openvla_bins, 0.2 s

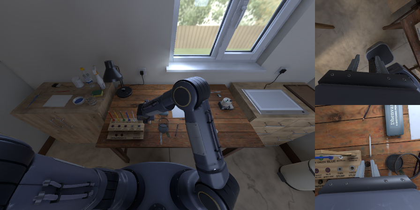R -77 108 784, 0 34 94, 100 0 0, 17. L -470 333 368, 0 64 77, 64 -58 49, 47. Base. Head 0 50. Camera 780, 0 -64 -77

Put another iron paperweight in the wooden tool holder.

91 147 115 128 128 128 0 128 128 128 128 128 128 109 128 128 128 128 128
